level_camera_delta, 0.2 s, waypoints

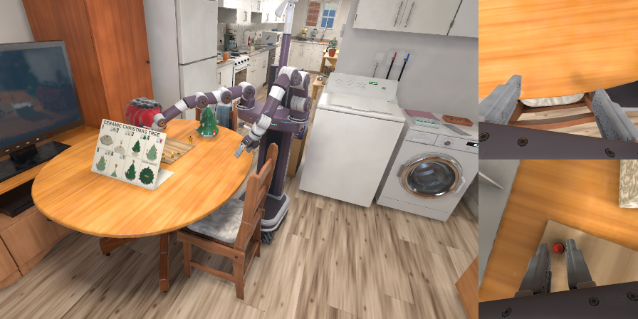R -537 784 1420, -44 90 -4, -11 -1 99, 23. L 60 654 1210, -40 90 20, 60 9 79, 94. Base. Camera 822, 3 50 87, 100 -6 0

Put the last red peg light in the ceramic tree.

R499481500500500500477 L500500500500500500500 B500499500
